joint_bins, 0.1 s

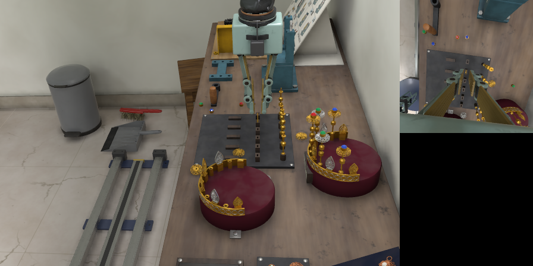R joints -43 55 92 0 33 -47, 649 585 80, 0 0 -100, 100 0 0, 18. Torso joints 229. Camera 657 -476 730, -13 81 -57, 99 11 -8

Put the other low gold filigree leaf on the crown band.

128 129 129 128 126 128 26 128
